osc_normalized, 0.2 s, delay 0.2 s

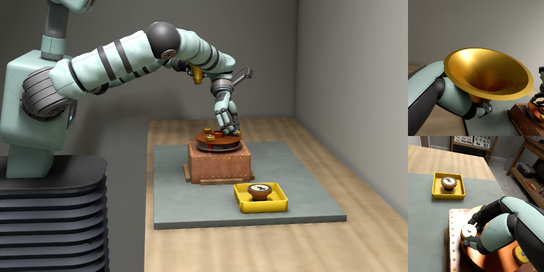R 568 -119 981, 42 -18 -89, -57 -81 -11, 16, tips 10 25 104, 19 55 106, 5 52 104. L 497 304 1079, 0 -95 -31, -100 0 0, 27, tips 13 -19 105, 20 -58 105, 5 -60 105. Base. Camera 349 -1661 1363, 8 97 -25, 100 -9 -1

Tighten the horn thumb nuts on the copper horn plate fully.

[0.000, 0.000, 0.000, 0.000, 0.000, 0.000, 0.47, 0.001, -0.015, -0.004, 0.000, 0.012, -0.002, 0.001, 0.017, -0.001, 0.000, 0.000, 0.000, 0.000, 0.000, 0.000, 0.69, 0.000, 0.000, 0.000, 0.000, 0.000, 0.000, 0.000, 0.000, 0.000, 0.000, 0.000, 0.000]
